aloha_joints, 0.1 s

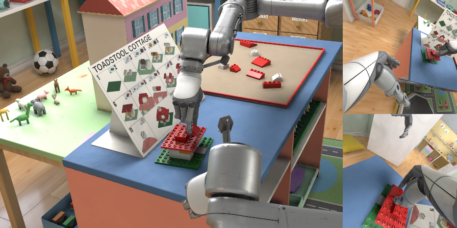R joints 74 58 -72 114 83 -48 6, 630 -83 101, 1 0 -100, 40 92 0, 13, tips 15 31 134, 16 72 135, 7 49 67, -11 47 60. L joints 51 69 -41 75 -62 81 -157, 603 299 176, -53 -63 -57, -83 25 50, 104, tips 9 10 133, 25 -112 135, 6 -113 135, -11 -113 131. Torso joints 588. Base. Camera 719 974 716, -3 -88 -48, -100 7 -7
[0.894, 1.201, -0.713, 1.307, -1.078, 1.421, -2.734, 1.00, 0.009, 0.010, 0.133, 0.025, -0.112, 0.135, 0.006, -0.113, 0.135, -0.011, -0.113, 0.131, 1.298, 1.008, -1.252, 1.984, 1.455, -0.846, 0.108, 0.13, 0.015, 0.031, 0.134, 0.016, 0.072, 0.135, 0.007, 0.049, 0.067, -0.011, 0.047, 0.060, 0.588, 0.000, 0.000, 0.000]

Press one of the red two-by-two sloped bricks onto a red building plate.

[0.894, 1.201, -0.713, 1.307, -1.078, 1.421, -2.734, 1.00, 0.009, 0.010, 0.133, 0.025, -0.112, 0.135, 0.006, -0.113, 0.135, -0.011, -0.113, 0.131, 1.283, 1.002, -1.258, 1.977, 1.443, -0.836, 0.102, 0.00, 0.014, 0.061, 0.123, 0.021, 0.042, 0.124, 0.007, 0.048, 0.068, -0.011, 0.046, 0.060, 0.588, 0.000, 0.000, 0.000]
